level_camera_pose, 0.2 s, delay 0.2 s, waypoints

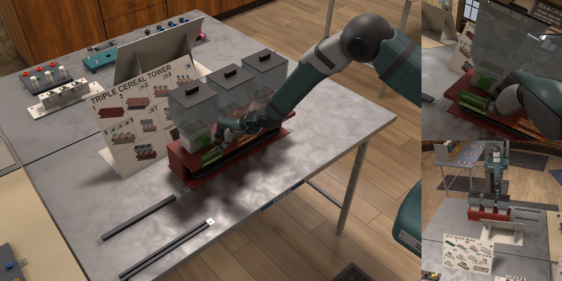R -9 868 953, -36 93 -9, -52 -12 85, 0, tips 15 39 124, 16 53 126, 6 45 63. Base. Camera 1811, -3 66 75, 100 4 0
R498717488464593491448488585000t500500500i500500500m500500500 B500500500

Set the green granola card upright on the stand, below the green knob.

R498719489464593491448488585000t503507498i502491497
